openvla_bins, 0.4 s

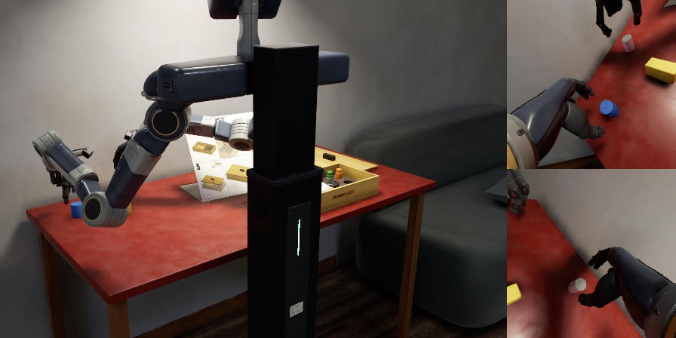R -447 8 1875, -5 94 34, -87 -21 44, 64, tips 15 7 124, 23 86 126, 6 87 125, -10 40 66, -21 40 59. L -593 81 1691, -1 93 37, 16 36 -92, 70, tips 15 -5 124, 24 -89 126, 6 -89 125, -10 -41 66, -22 -39 60. Base. Camera 1452, 0 -95 -31

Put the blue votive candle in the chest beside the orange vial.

126 131 130 128 128 128 170 128 128 128 128 128 128 128 128 128 128 128 128 128 128 128 128 128 128 128 128 128 186 128 128 128 128 128 128 128 128 128 128 128 128 128 128 128 128 128 128
